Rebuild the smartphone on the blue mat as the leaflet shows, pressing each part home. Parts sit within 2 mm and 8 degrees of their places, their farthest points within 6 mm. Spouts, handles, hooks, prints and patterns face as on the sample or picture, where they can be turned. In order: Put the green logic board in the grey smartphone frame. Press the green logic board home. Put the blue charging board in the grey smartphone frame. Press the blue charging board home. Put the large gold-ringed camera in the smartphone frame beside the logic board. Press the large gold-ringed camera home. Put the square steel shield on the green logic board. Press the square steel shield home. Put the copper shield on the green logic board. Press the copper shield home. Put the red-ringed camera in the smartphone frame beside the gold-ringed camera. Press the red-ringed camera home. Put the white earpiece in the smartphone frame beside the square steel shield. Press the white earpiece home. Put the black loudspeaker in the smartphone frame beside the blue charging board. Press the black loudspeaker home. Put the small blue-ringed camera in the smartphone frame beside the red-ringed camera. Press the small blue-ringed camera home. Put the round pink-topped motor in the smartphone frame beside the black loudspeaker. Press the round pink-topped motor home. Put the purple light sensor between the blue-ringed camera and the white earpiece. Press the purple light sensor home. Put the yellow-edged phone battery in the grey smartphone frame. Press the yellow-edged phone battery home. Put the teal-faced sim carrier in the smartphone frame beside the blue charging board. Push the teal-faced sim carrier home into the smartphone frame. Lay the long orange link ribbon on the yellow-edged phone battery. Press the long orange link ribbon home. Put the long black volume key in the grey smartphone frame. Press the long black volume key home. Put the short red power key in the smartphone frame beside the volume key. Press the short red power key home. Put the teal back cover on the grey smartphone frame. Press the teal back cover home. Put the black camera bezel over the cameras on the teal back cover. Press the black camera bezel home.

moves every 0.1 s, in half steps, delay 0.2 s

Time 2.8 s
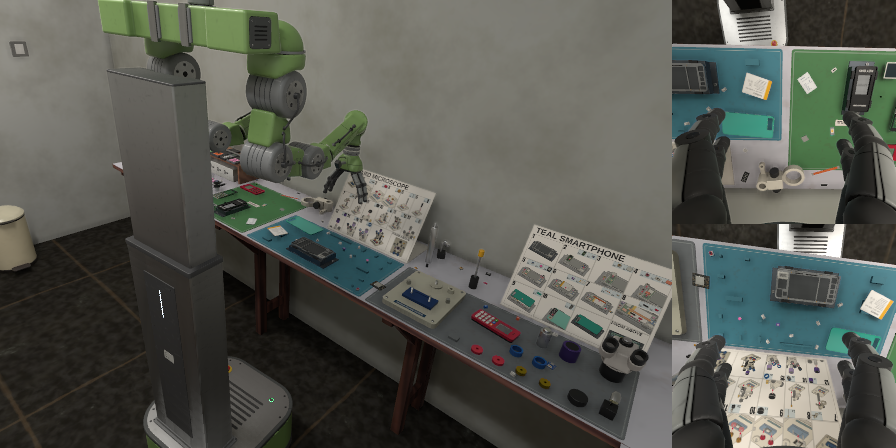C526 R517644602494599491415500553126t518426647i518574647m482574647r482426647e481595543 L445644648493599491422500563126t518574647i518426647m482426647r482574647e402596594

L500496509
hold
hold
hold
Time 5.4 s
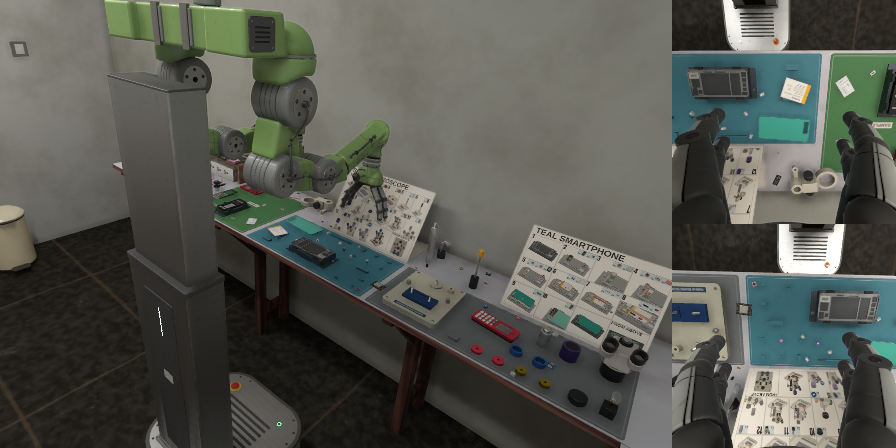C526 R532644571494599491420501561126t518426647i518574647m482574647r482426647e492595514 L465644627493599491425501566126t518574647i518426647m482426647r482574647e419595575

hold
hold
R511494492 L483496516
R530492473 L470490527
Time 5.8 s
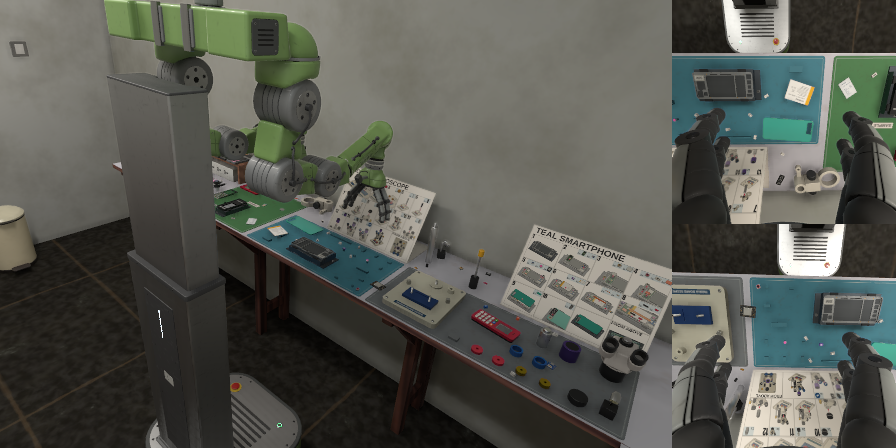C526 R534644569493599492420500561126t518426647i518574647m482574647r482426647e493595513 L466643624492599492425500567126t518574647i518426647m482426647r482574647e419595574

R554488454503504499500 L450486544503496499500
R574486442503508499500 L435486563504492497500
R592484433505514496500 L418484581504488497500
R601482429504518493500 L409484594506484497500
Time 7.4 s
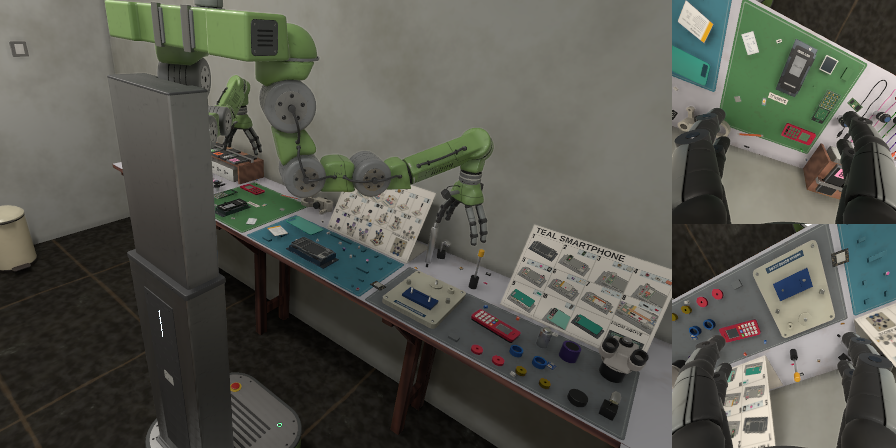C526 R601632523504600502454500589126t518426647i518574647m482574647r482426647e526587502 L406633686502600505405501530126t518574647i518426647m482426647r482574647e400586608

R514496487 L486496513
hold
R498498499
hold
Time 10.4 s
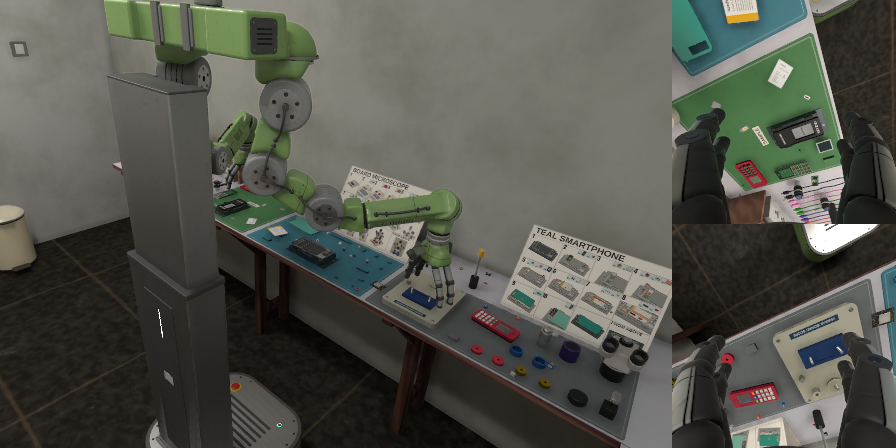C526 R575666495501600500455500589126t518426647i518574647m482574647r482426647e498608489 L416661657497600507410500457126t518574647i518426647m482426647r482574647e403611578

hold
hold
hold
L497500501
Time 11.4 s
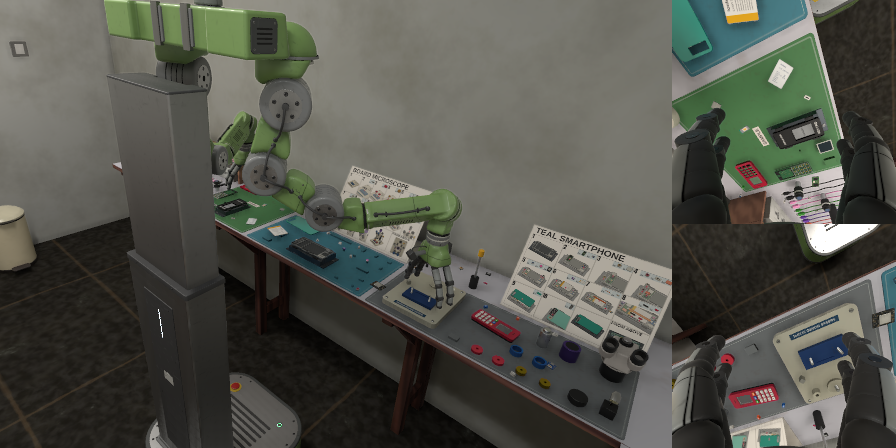C526 R575666495500600500455500590126t518426647i518574647m482574647r482426647e498608489 L416661657497600506409500458126t518574647i518426647m482426647r482574647e403611578

B526524499
L497506510498498499500 B534531499
B541536500
B546541500
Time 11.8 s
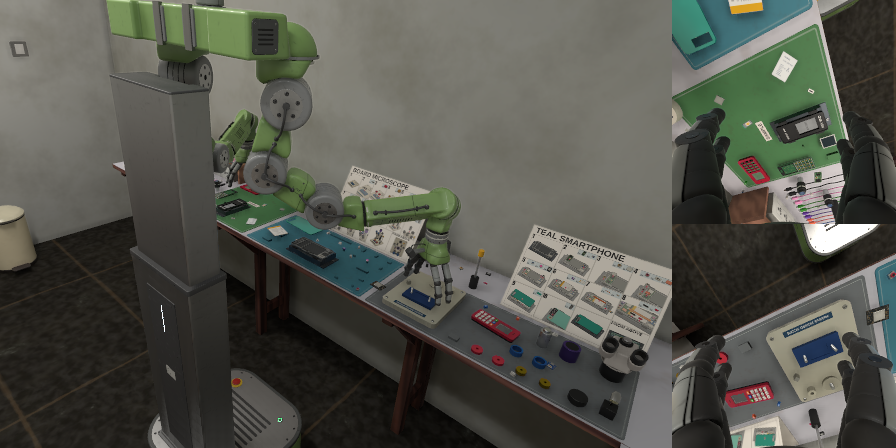C526 R575667500500600501456500590126t518426647i518574647m482574647r482426647e498608497 L416660663497600507409500458126t518574647i518426647m482426647r482574647e403611586

B550544499
B552546499
B551546499
B549545499
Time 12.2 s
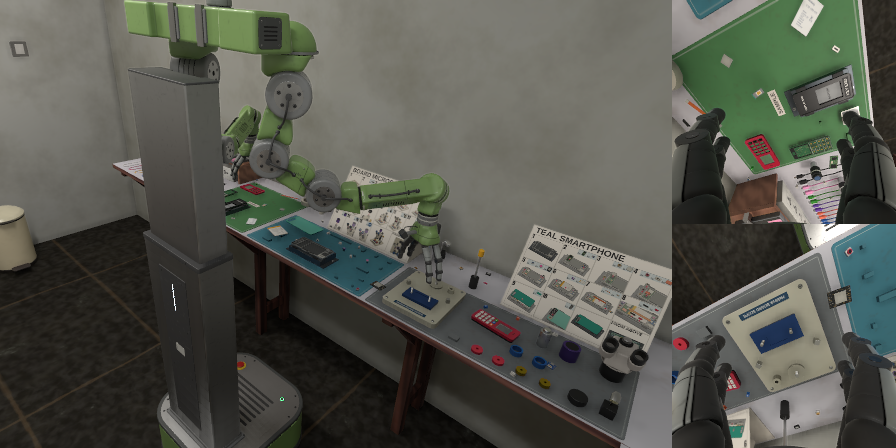C526 R574666527500600500456500590126t518426647i518574647m482574647r482426647e497608521 L415661689497600506410500457126t518574647i518426647m482426647r482574647e402611611

B547542499
B543538499
B536532499
B528525499
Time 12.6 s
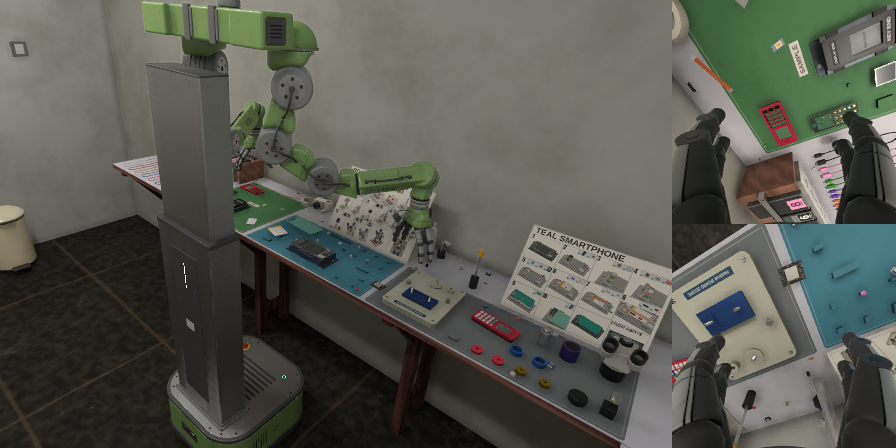C526 R573666554500600500456501590126t518426647i518574647m482574647r482426647e496608549 L415661717497600506410500457126t518574647i518426647m482426647r482574647e401611638

B520518500
B511510500
hold
hold
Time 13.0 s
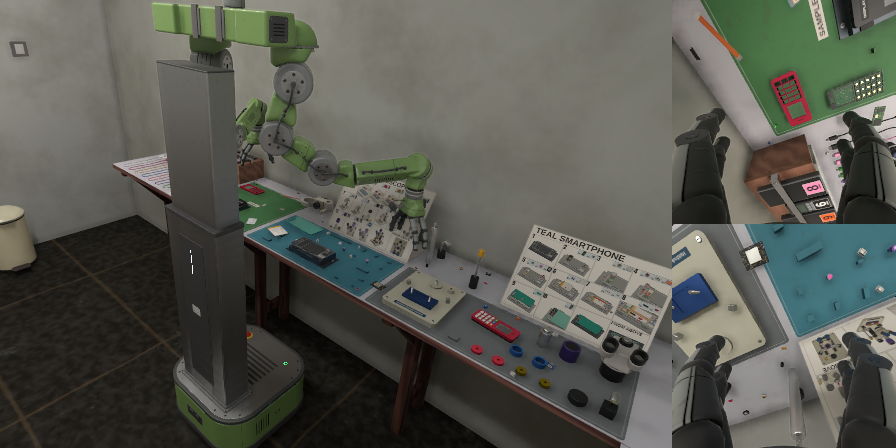C526 R572666571501600499456501590126t518426647i518574647m482574647r482426647e495608565 L415662734497600506410500457126t518574647i518426647m482426647r482574647e401611654

hold
hold
hold
hold
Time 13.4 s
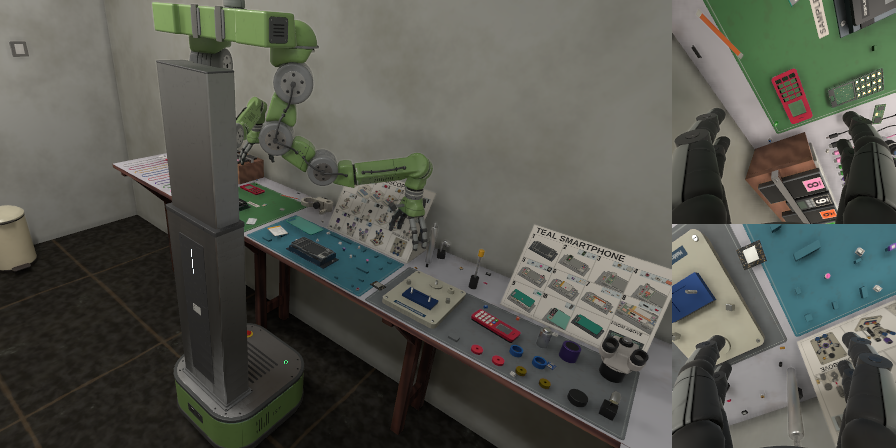C526 R572666570501600500456500590126t518426647i518574647m482574647r482426647e495608566 L415661734497600506409500457126t518574647i518426647m482426647r482574647e401611656

hold
hold
hold
hold
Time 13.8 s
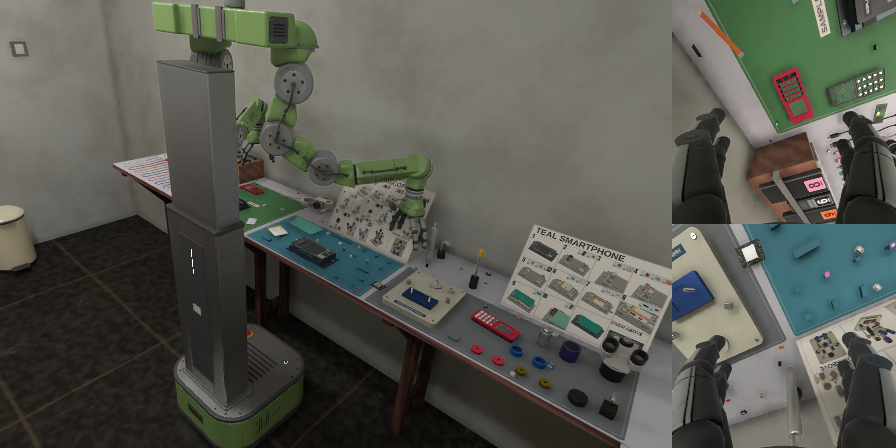C526 R573666572500600500456501590126t518426647i518574647m482574647r482426647e495608567 L415661735497600506409500457126t518574647i518426647m482426647r482574647e401611656

L516508491
L537524486500498500500
L562544476502488501500
L580558468504474502500
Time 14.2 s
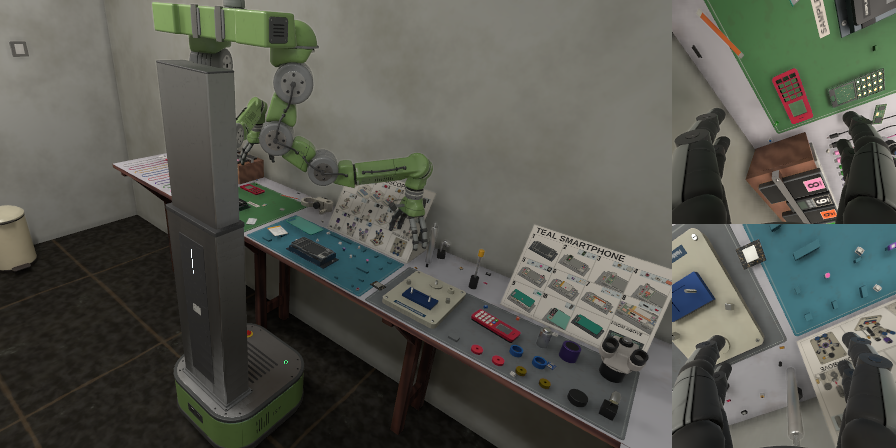C526 R572666571500600500456500590126t518426647i518574647m482574647r482426647e495608566 L416662734497600506410500457126t518574647i518426647m482426647r482574647e401611656

L594570459503460504500
L599572458504452505500
L592570463504456505500
L576564468503466504500
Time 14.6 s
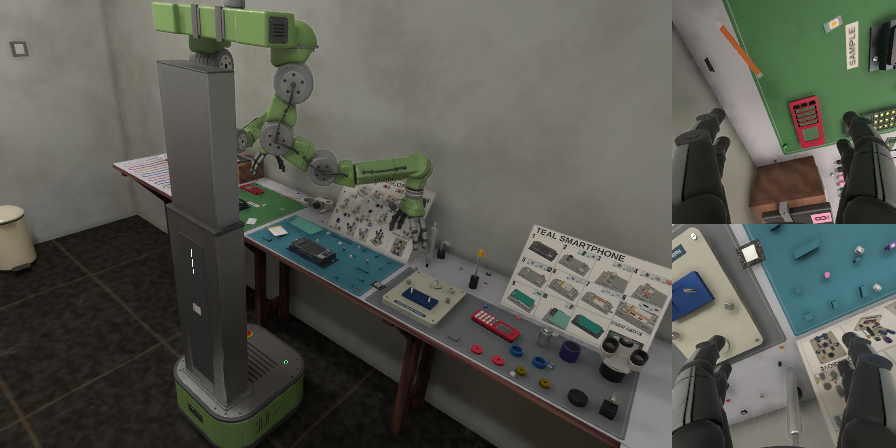C526 R572666571500600500456500590126t518426647i518574647m482574647r482426647e495608567 L431673728494600507418499443126t518574647i518426647m482426647r482574647e405615653

L555552477502478501500
L535540485
L515526492
L505514496
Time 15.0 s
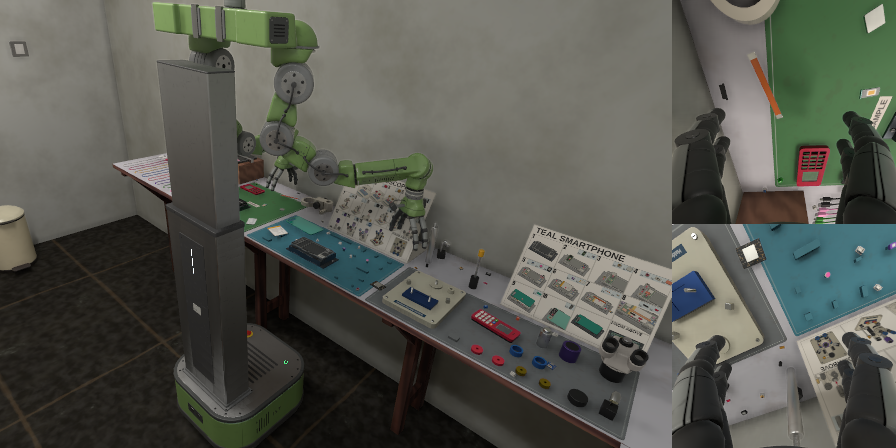C526 R573667571500600500456500590126t518426647i518574647m482574647r482426647e495608567 L448686722488599506435497424126t518574647i518426647m482426647r482574647e412618654

L498506499
L498504499
hold
hold
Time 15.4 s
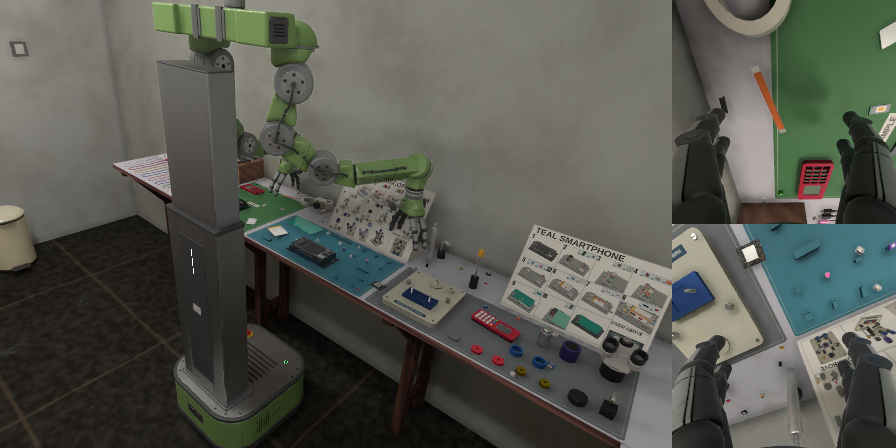C526 R572666571500600500456500590126t518426647i518574647m482574647r482426647e495608566 L450690721489599507435498424126t518574647i518426647m482426647r482574647e413618654

L497500501
hold
L498500499500498500500
L498498499
hold
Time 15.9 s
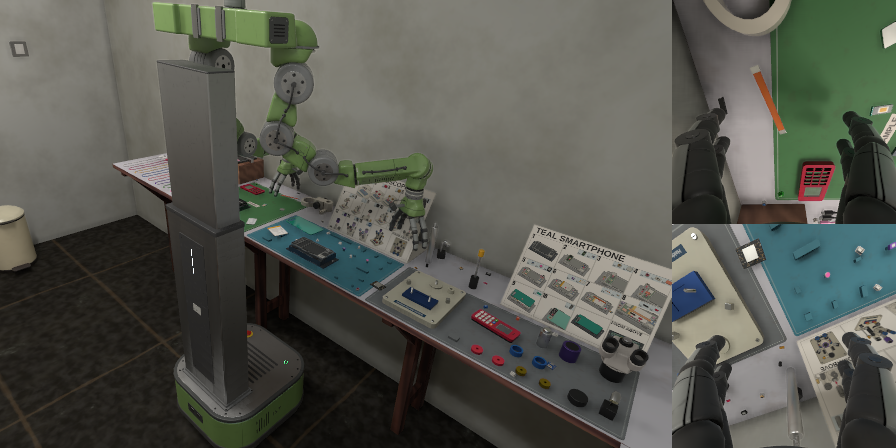C526 R572666571500600500456500590126t518426647i518574647m482574647r482426647e495608566 L450691721489599507435498424126t518574647i518426647m482426647r482574647e413618654

hold
hold
hold
L497500501
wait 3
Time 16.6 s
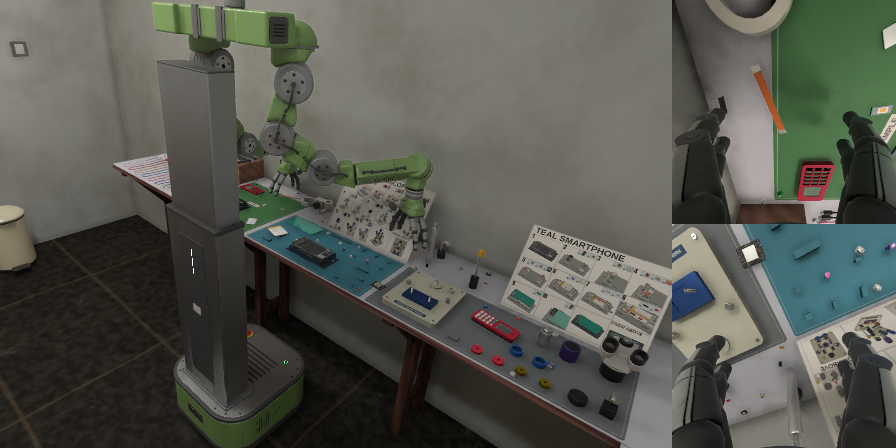C526 R572666571500600500456500590126t518426647i518574647m482574647r482426647e495608566 L450691721489599506436498423126t518574647i518426647m482426647r482574647e413618654

L502508505
L507516513
L509522516
L509524516499502497500
L504524509
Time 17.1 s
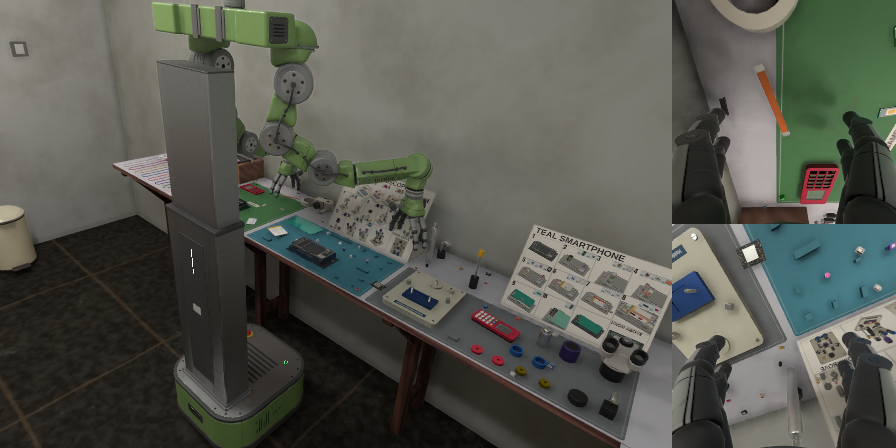C526 R572666571500600500456500590126t518426647i518574647m482574647r482426647e495608566 L451693723489599506436498423126t518574647i518426647m482426647r482574647e414618656

L501518503
hold
hold
hold
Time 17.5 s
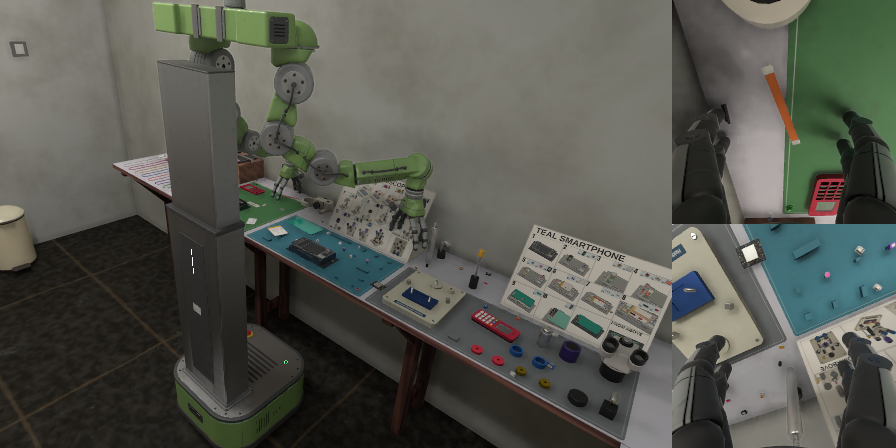C526 R573666571500600500456500590126t518426647i518574647m482574647r482426647e495608566 L452698725490599506435498424126t518574647i518425646m482426647r482574647e416617659

hold
hold
L495502497
L488502496
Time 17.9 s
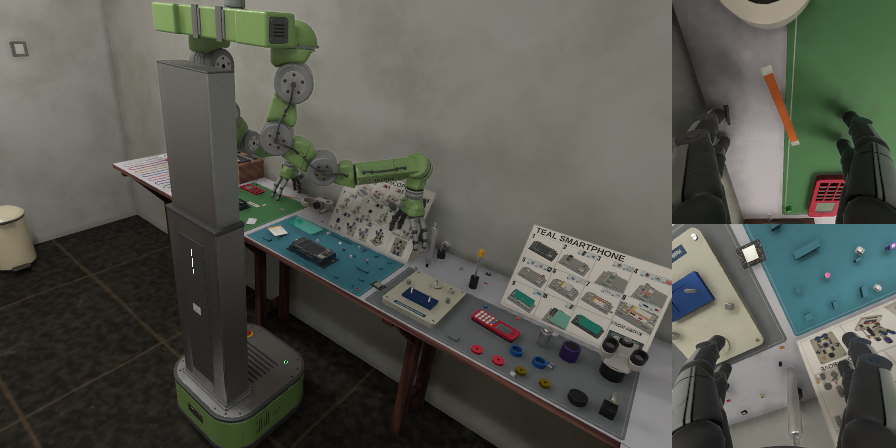C526 R572666571500600500456500590126t518426647i518574647m482574647r482426647e495608566 L452698725490599506435498424126t518574647i518425646m482426647r482574647e416617659

L481502492
L476500490
L471500487i500502501
L471500487
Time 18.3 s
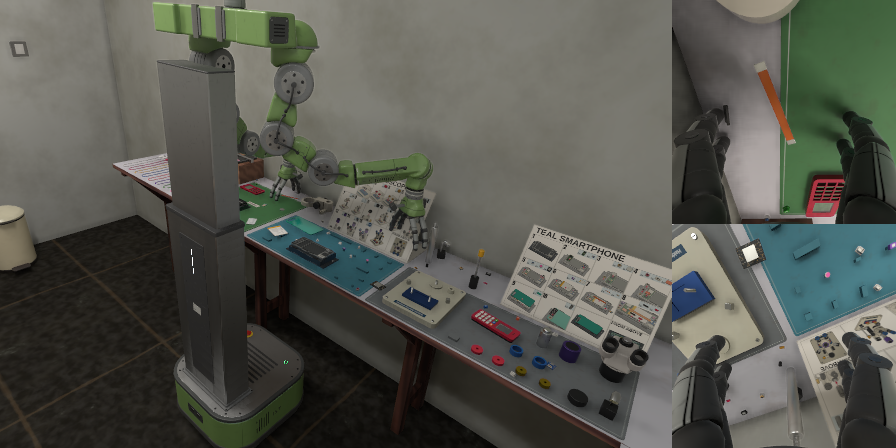C526 R573666571500600500456500590126t518426647i518574647m482574647r482426647e495608566 L450698724490599506435498424126t518574647i518425646m482426647r482574647e415618658

L474500489
L480500491
L483500493i500503501
L487500495
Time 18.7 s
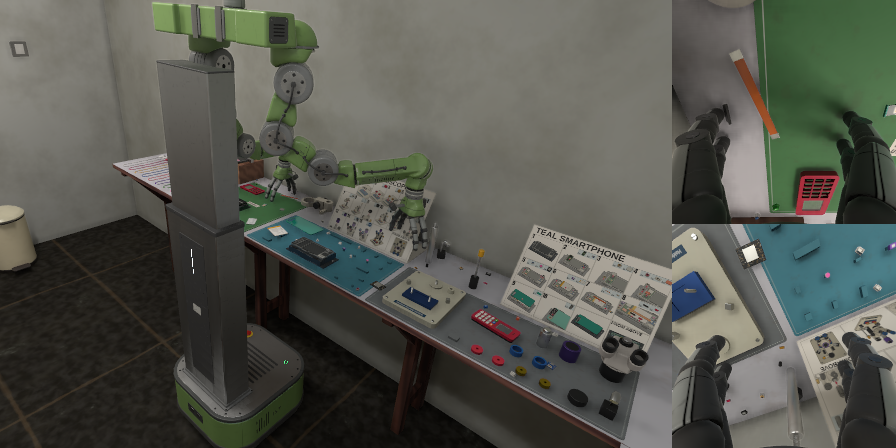C526 R572666571500600500456500590126t518426647i518574647m482574647r482426647e495608566 L445698721490599506435498424126t518574647i518425646m482426647r482574647e411620654

L493494496
L496488498
L498480499i500501500
L498476499i500499500
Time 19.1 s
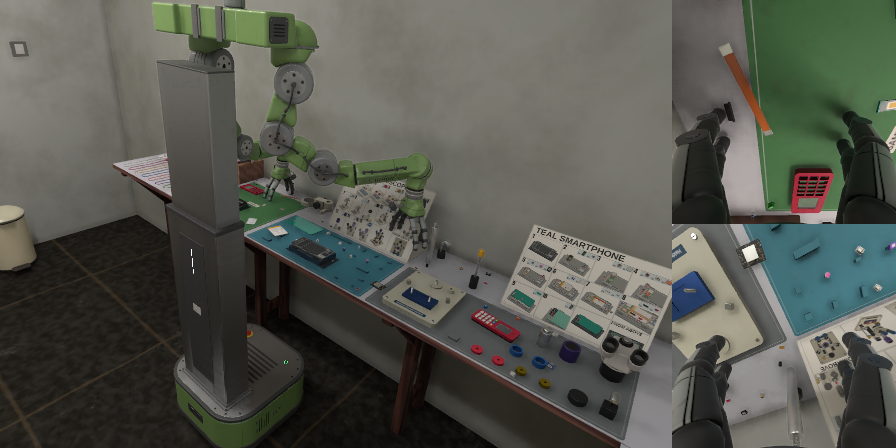C526 R572666571500600500456500590126t518426647i518574647m482574647r482426647e495608566 L443697720490599506435498424126t518574647i518427647m482426647r482574647e410620652

L498476499
L499482502
L498490499
L498494499
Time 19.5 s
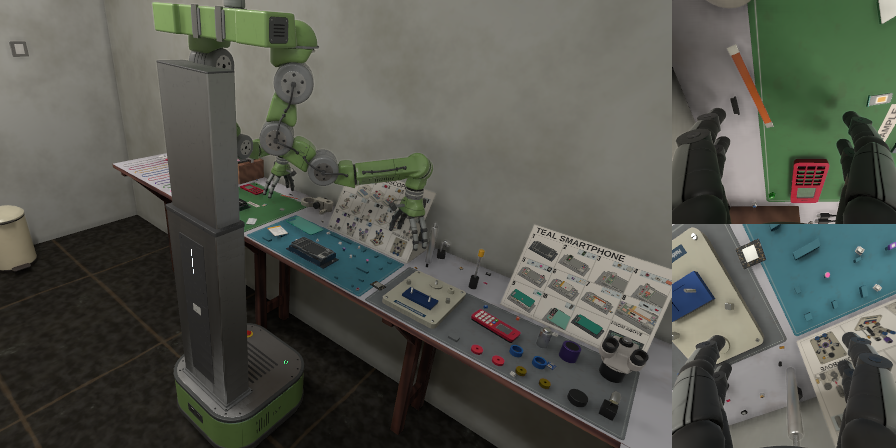C526 R572666571500600500456500590126t518426647i518574647m482574647r482426647e495608566 L443693721490599506435498424126t518574647i518426647m482426647r482574647e409620652

hold
hold
hold
L497482501500506500500
L497466501502518501500
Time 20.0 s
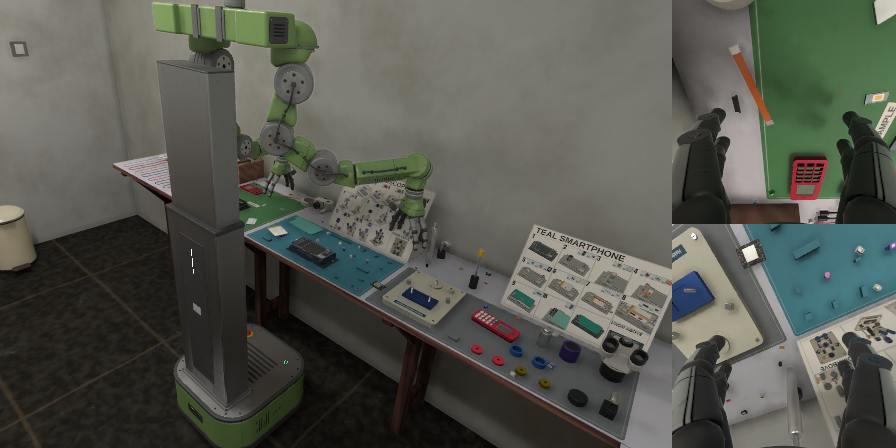C526 R572666571500600500456500590126t518426647i518574647m482574647r482426647e495608566 L443692721490599506435498424126t518574647i518426647m482426647r482574647e409620651

L494458506504538502500
L492462511504558502500
L487474520504572500500
L483490527504578500500
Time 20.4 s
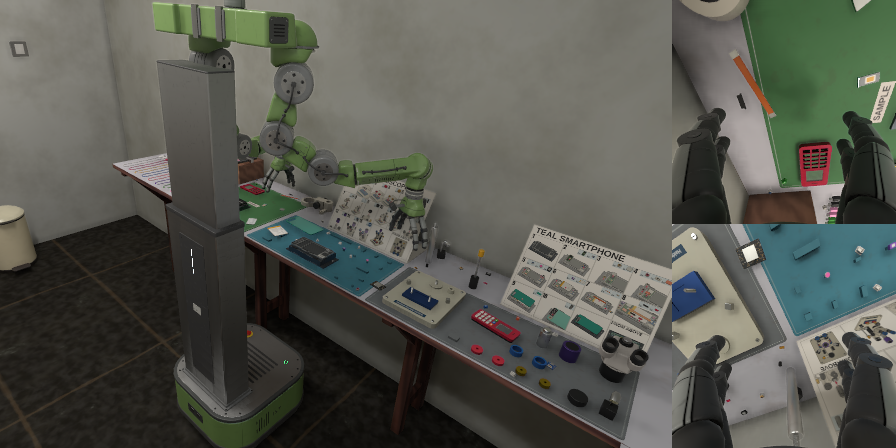C526 R572666571500600500456500590126t518426647i518574647m482574647r482426647e495608566 L443686722491599509422499437126t518574647i518426647m482426647r482574647e408619650

L482498534504582500500
L481500535504582500500
L481500535505584498500
L481500535506584497500
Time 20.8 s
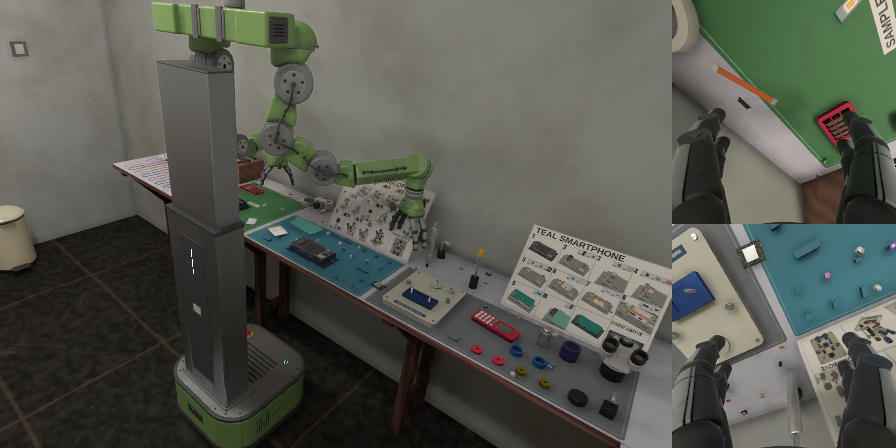C526 R572666571500600500456500590126t518426647i518574647m482574647r482426647e495608566 L440684728498599516401500488126t518574647i518426647m482426647r482574647e406619649

L481500535506580497500
L480500537505574496500
L481500540504562497500
L478500545504548497500
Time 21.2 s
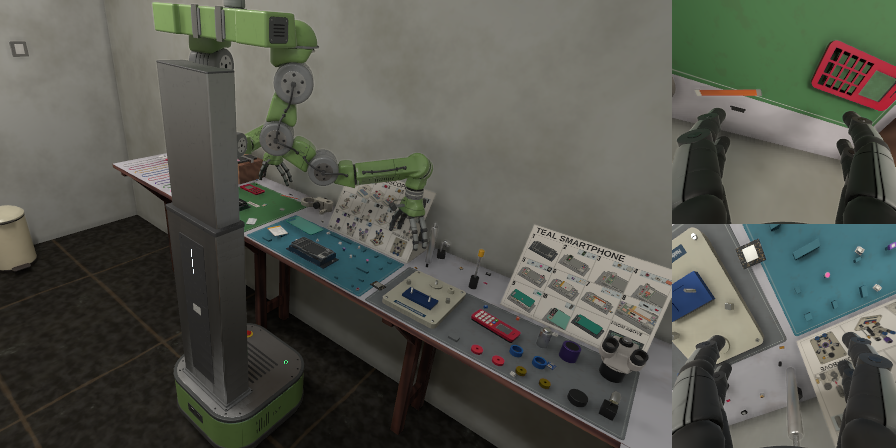C526 R572666571500600500456500590126t518426647i518574647m482574647r482426647e495608566 L437684735510598517410501544126t518574647i518426647m482426647r482574647e404618651

L472502562501526498500
L466502577500510500500
L465500579
L469504567
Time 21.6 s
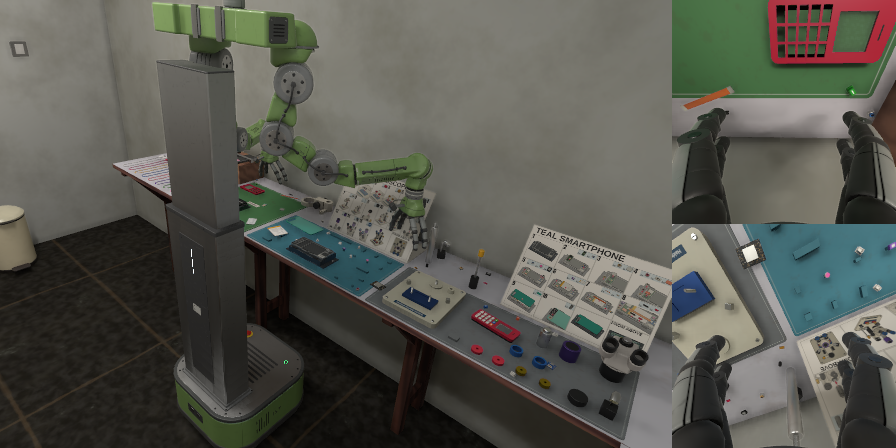C526 R572666571500600500456500590126t518426647i518574647m482574647r482426647e495608566 L432684746516598514426502567126t518574647i518426647m482426647r482574647e403616661

L477512547
L487520525
L494520508
L497512501
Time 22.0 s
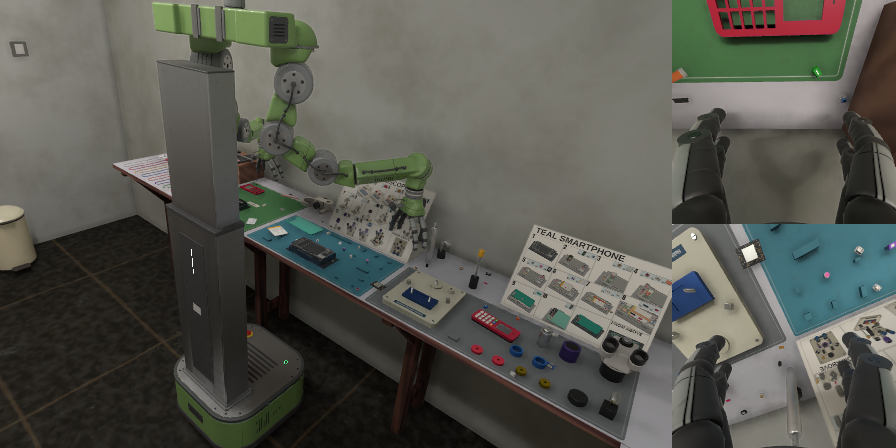C526 R572666571500600500456500590126t518426647i518574647m482574647r482426647e495608566 L427687759516598514427502568126t518574647i518426647m482426647r482574647e403610675

L499508497
L499506497
hold
hold
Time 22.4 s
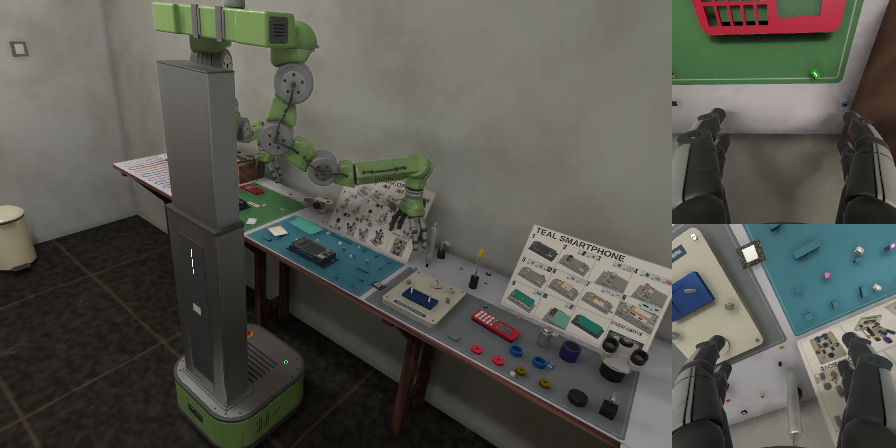C526 R572666571500600500456500590126t518426647i518574647m482574647r482426647e495608566 L426690760516598514426502568126t518574647i518426647m482426647r482574647e403610677

hold
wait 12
L495506504
L493514510
L492520511
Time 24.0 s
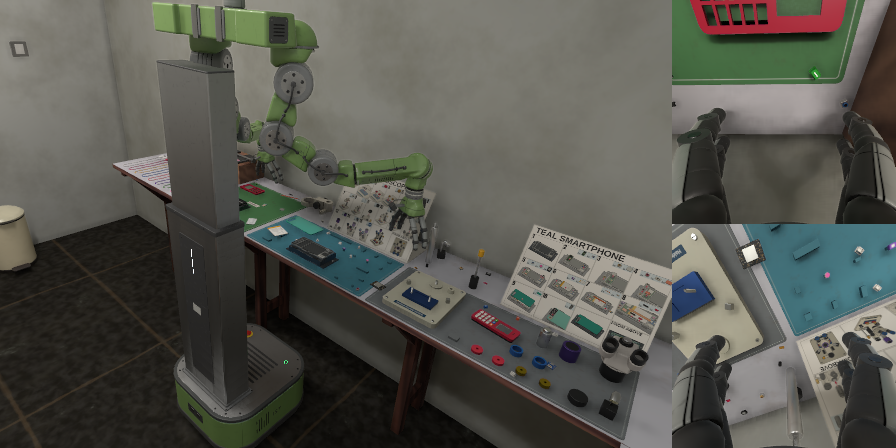C526 R572666571500600500456500590126t518426647i518574647m482574647r482426647e495608566 L426690760516598515426502568126t518574647i518426647m482426647r482574647e403610677

L494522508
L496518503502498501500
L498510499
L497504496
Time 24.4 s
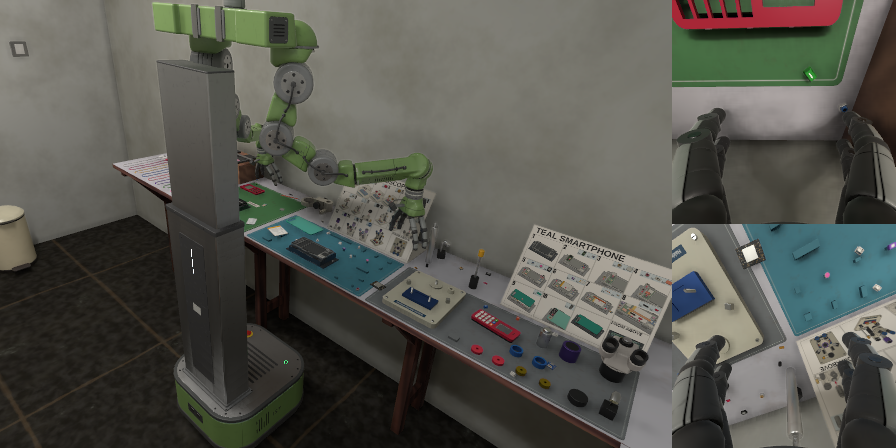C526 R572666571500600500456500590126t518426647i518574647m482574647r482426647e495608566 L425695762516598514426502568126t518574647i518426647m482426647r482574647e403608680

hold
hold
hold
hold
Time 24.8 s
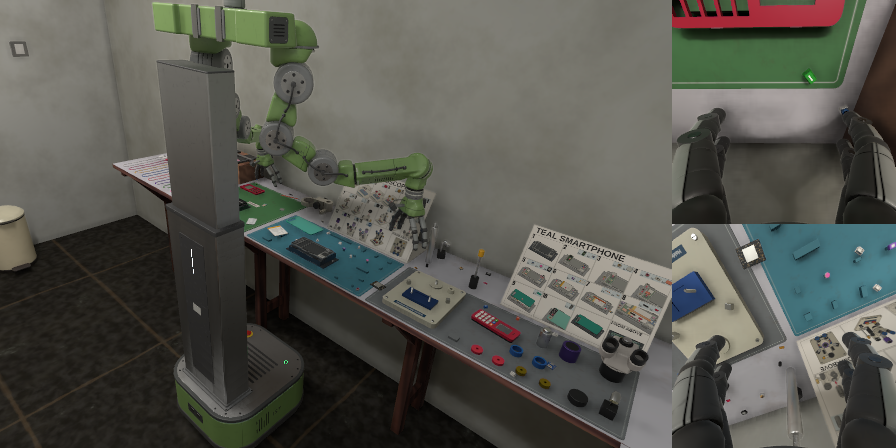C526 R572666571500600500456500590126t518426647i518574647m482574647r482426647e495608566 L424696762515598515426501567126t518574647i518426647m482426647r482574647e403609680

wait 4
R498496499 L499498497
L500496496
L500492491e499514488
L501492489e499516486
L503494490
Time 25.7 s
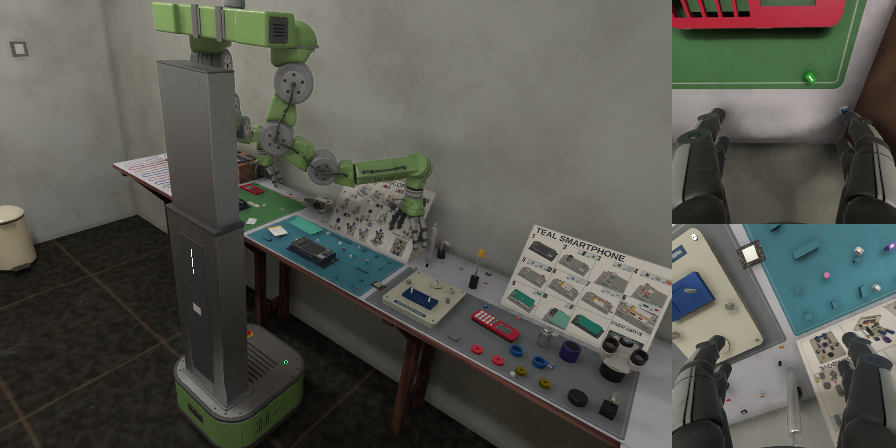C526 R572666571500600500456500590126t518426647i518574647m482574647r482426647e495608566 L425695762515598515426501567126t518574647i518426647m482426647r482574647e403609680

L503492495
L501490498
L499482497
L499476497
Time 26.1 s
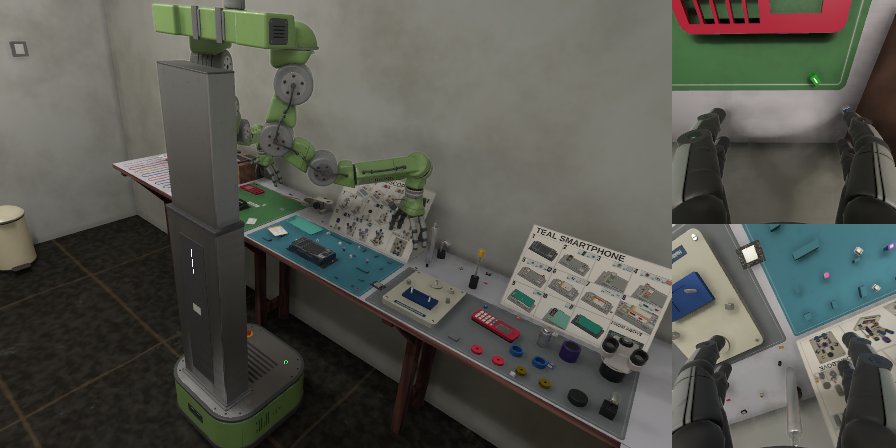C526 R572666571500600500456500590126t518426647i518574647m482574647r482426647e495608566 L425694760515598515426501567126t518574647i518426647m482426647r482574647e403612677

L498476499
L498482499
L499490497
L499494497
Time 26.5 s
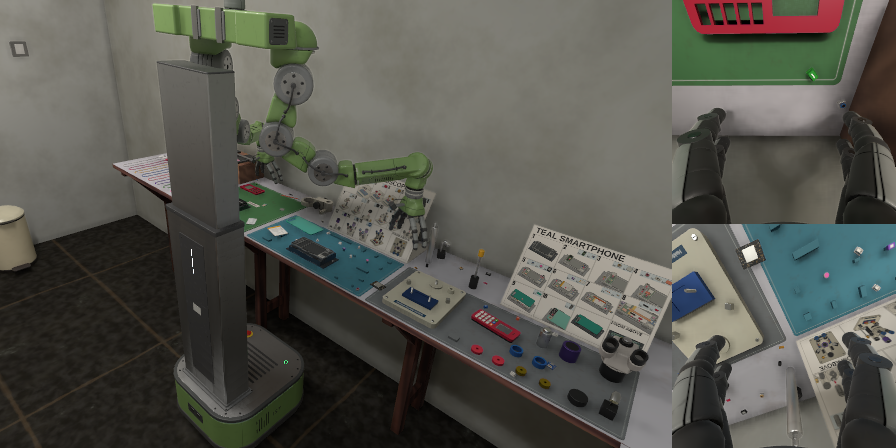C526 R572666571500600500456500590126t518426647i518574647m482574647r482426647e495608566 L425690760515598515426501567126t518574647i518426647m482426647r482574647e403612676

hold
L498498499
hold
hold
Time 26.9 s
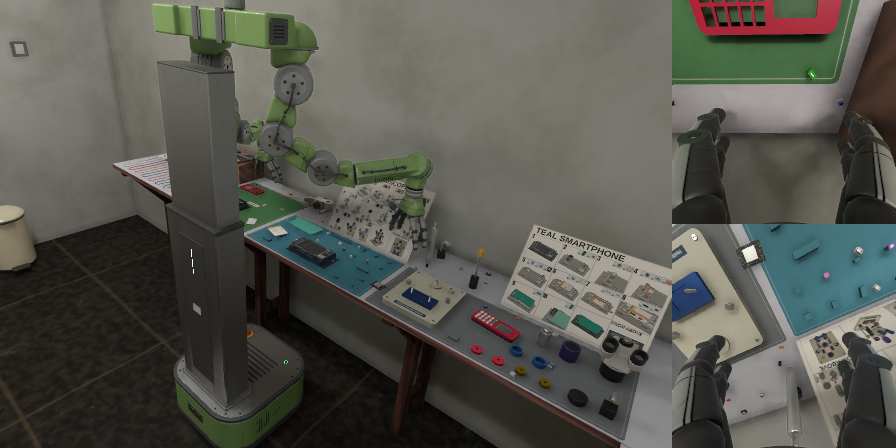C526 R572666571500600500456500590126t518426647i518574647m482574647r482426647e495608566 L425689760515598515426501567126t518574647i518426647m482426647r482574647e403612676

L498508504495500504500
L498518508489500508500
L499524511489500508500
L498526508490500506500
L498522504
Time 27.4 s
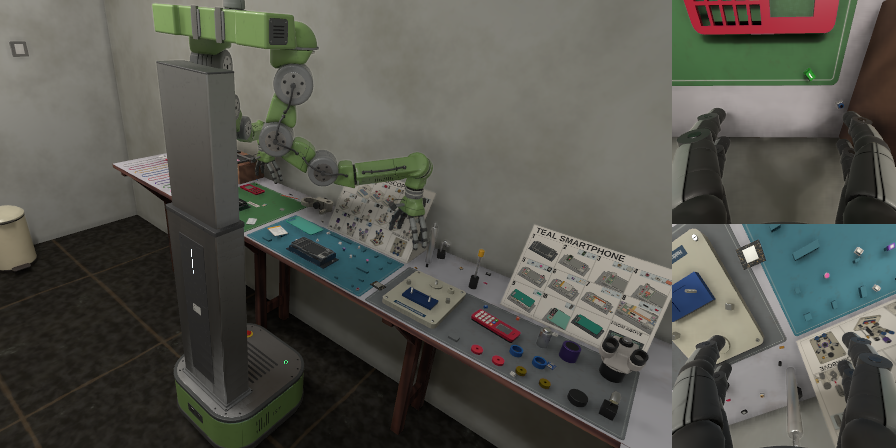C526 R572666571500600500456500590126t518426647i518574647m482574647r482426647e495608566 L425692761512599511426502567126t518574647i518426647m482426647r482574647e404609680

L497512501499500502500
L497506496
hold
hold
